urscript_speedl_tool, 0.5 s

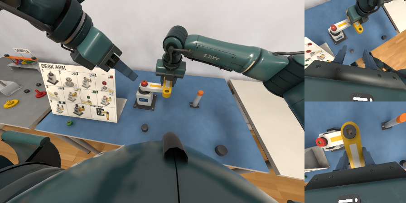R 74 313 385, 3 97 26, 99 1 -17, 41. L -70 155 245, 45 82 35, 62 0 -78, 50. Base. Head 9 49. Camera 536, 0 76 65, 100 0 0

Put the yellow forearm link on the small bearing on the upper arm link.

speedl(in_tool([-0.008, -0.001, 0.032, 0.00, 0.00, 0.00]), a=5) # right
rq_move(183) # right
speedl(in_tool([0.000, 0.000, 0.000, 0.00, 0.00, 0.00]), a=5) # left
rq_move(139) # left
set_base([0.000, 0.000, 0.000])
set_head([0.00, 0.00])
